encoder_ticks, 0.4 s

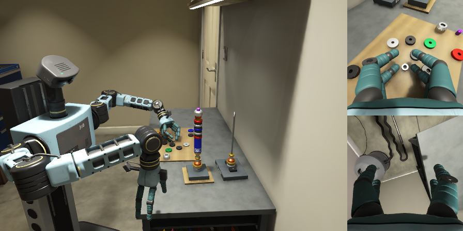R joints 108 35 -95 81 -77 97 136, 529 -173 108, 0 0 -100, 0 100 0, 112, tips 19 -66 131, 19 66 131, -19 66 131, -19 -66 131. L joints 93 116 -101 113 -46 49 -156, 410 420 38, 61 -54 -58, -66 -75 0, 25, tips 19 21 131, 19 -20 130, -19 -20 130, -19 20 130. Torso joints 488. Base. Camera 810 -774 658, -30 88 -36, 95 31 -2
3272,2450,963,2973,1177,3151,3597,112,19,-66,131,19,66,131,-19,66,131,-19,-66,131,3107,3373,899,3334,1529,2609,271,25,19,21,131,19,-20,130,-19,-20,130,-19,20,130,488,0,0,2048

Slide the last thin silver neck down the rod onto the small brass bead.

3272,2450,963,2973,1177,3151,3597,112,19,-66,131,19,66,131,-19,66,131,-19,-66,131,3105,3374,901,3336,1528,2608,273,26,19,21,132,19,-21,131,-19,-21,131,-19,21,131,488,0,0,2048
